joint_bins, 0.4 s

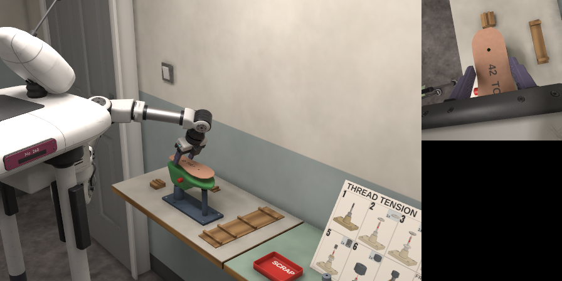R joints -38 110 97 97 96 103 -130, 789 21 194, 14 53 -84, 96 -27 0, 61. Torso joints 667. Base. Camera -613 -1112 991, 75 54 -37, 58 -82 -1

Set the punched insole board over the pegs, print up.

127 125 131 131 130 126 125 134 128 128 128 128
